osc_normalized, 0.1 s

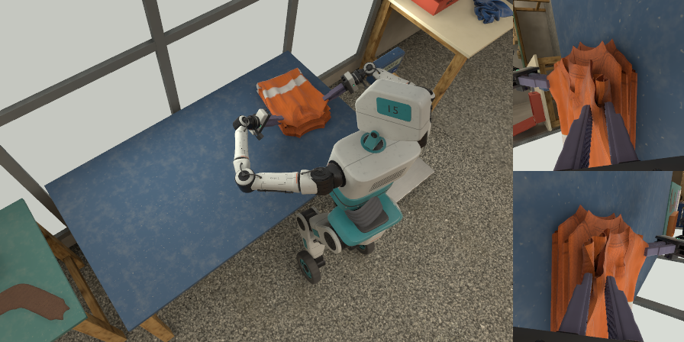R 524 -135 85, 6 87 -49, 7 49 87, 19. L 519 146 80, 6 -87 -49, -7 49 -87, 19. Base. Camera -464 851 1684, 42 -25 -87, -47 -88 3

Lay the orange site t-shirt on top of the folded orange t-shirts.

[0.000, -0.004, -0.007, 0.000, 0.000, 0.000, 0.77, 0.000, 0.006, -0.009, 0.000, 0.000, 0.000, 0.77, 0.000, 0.000, 0.000]
